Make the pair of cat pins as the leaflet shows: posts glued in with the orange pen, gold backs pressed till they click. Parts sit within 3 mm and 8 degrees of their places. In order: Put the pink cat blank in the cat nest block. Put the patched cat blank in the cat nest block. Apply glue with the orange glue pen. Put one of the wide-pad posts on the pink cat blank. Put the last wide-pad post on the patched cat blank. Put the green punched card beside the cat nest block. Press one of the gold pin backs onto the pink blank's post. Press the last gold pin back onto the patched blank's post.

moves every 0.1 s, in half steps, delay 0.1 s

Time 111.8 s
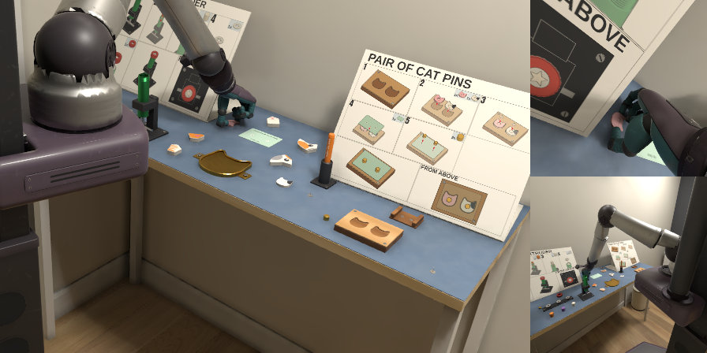C527 R497665636502600503564496577016t517525606i518568608m506544570r490540563l479539557e444546570

Rt500505498i501493497m500500497r500500497l500500498
Rm500500497r500500497l500501498
R499496497
R500480496m501500497r500501498l501501498
R503460488501498498500
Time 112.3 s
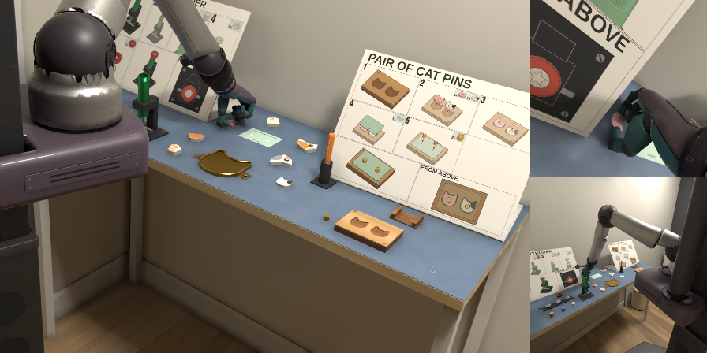C527 R496665636502600503564497577016t517525606i517568608m506544566r490540559l479540554e444545570

R515448460504486493500m500501497r500501498l500501498
R528446425506474487500
R539456395509464482500e523440467
R544464379509460477500r499501499e525452471
R544472372509456477500e532464475
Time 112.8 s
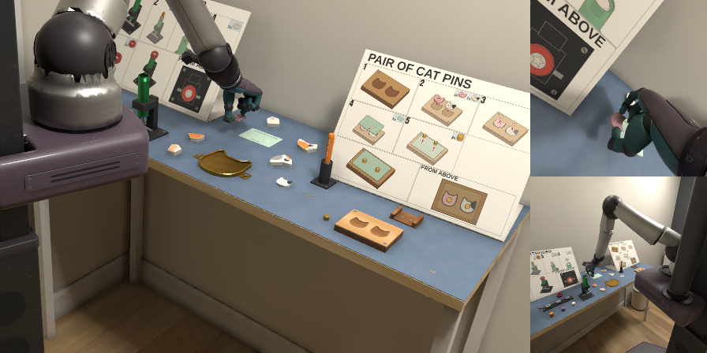C527 R501656625509599507553489584017t517525607i517568608m506545563r491541557l478542551e447536565

R545474370509456477500e543472477
R547476367509454477500e553482479
R550476366508454479500e561490481
R550478366508454479500
R553478368506452483500
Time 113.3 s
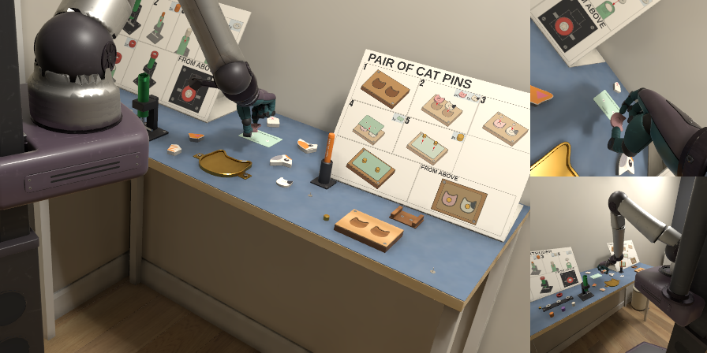C527 R511651601522596517522478595017t517525607i517568608m506545563r490542556l478542551e454530561

R558482369505452484500
R564486370501450487500e598520474
R567490372497450489500e597528473
R571492374494450491500e595534472
R573496378492450495500e594540469
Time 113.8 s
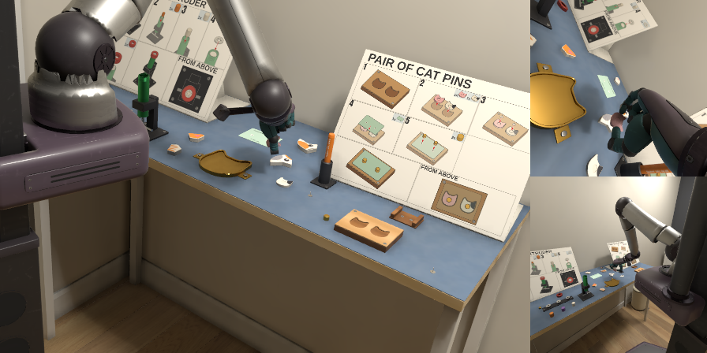C527 R523648576525593527488476596017t517525607i517568608m506545563r490542556l478542551e471532556

R577498380489450498500e593544468
R580502387485450502500
R581506392482450506500
R581508400480452506500
R581510404479454508500
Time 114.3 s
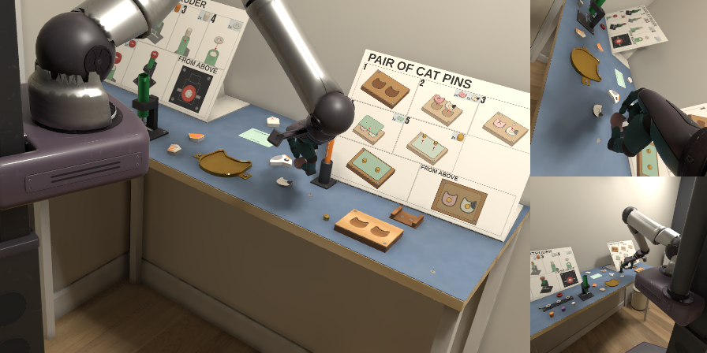C527 R538648554516595526456484588017t517525606i517568608m506545563r490542556l478542551e489541550

R580512409478454510500
R581514411477454511500
R580514413477454511500
R579516415476456509500
R574522419478458510500
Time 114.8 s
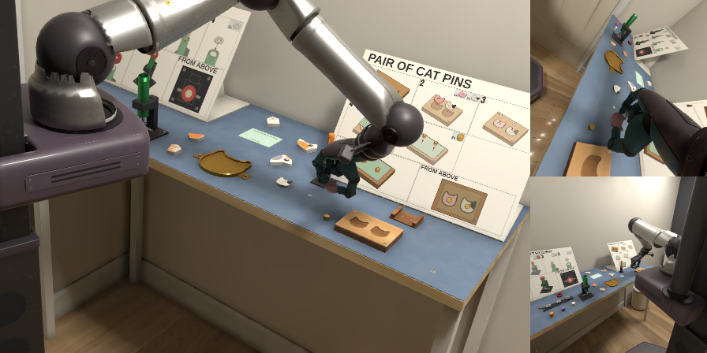C527 R554651536503599514431492572017t517525606i517568608m506545563r490542556l478542551e504554541

R566530428480462509500
R546540449487472506500
R526542469t500504498i501494498r500501499
R510532487t500502499i501495499r500501500
R503518495498498499500i501496499m500500502r500500501l500500501
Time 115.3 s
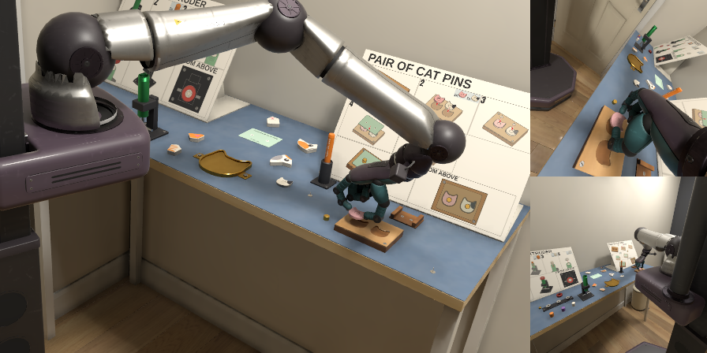C527 R564658524496600503418495557017t517525606i517568608m506545563r490542556l478542551e514569531

Rm500499503r500500502l500499502
Rr500500502
Rr500500502
hold
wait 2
R497498501
